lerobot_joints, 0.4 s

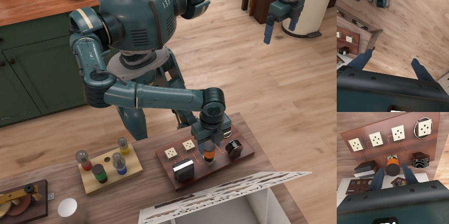R joints 97 17 -104 73 -81 81 -117, 538 -72 113, 0 -1 -100, 15 99 -1, 50. L joints 119 64 -95 103 -72 107 -139, 412 328 294, 0 0 -100, 0 100 0, 110. Torso joints 379. Base. Camera 922 -418 884, -57 31 -76, 55 83 -7
{"right_j1.pos": 97.0, "right_j2.pos": 17.0, "right_j3.pos": -103.8, "right_j4.pos": 73.5, "right_j5.pos": -80.6, "right_j6.pos": 81.1, "right_j7.pos": -116.6, "right_grip.pos": 46, "left_j1.pos": 119.3, "left_j2.pos": 64.3, "left_j3.pos": -95.4, "left_j4.pos": 103.0, "left_j5.pos": -72.5, "left_j6.pos": 107.4, "left_j7.pos": -139.2, "left_grip.pos": 100, "t1.pos": 378.7, "forward.pos": 0.0, "left.pos": 0.0, "turn_left.pos": 0.0}

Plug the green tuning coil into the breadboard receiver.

{"right_j1.pos": 103.6, "right_j2.pos": 26.8, "right_j3.pos": -103.2, "right_j4.pos": 84.0, "right_j5.pos": -77.6, "right_j6.pos": 84.9, "right_j7.pos": -116.3, "right_grip.pos": 49, "left_j1.pos": 119.4, "left_j2.pos": 64.2, "left_j3.pos": -95.4, "left_j4.pos": 102.9, "left_j5.pos": -72.4, "left_j6.pos": 107.5, "left_j7.pos": -139.2, "left_grip.pos": 100, "t1.pos": 377.9, "forward.pos": 0.0, "left.pos": 0.0, "turn_left.pos": 0.0}
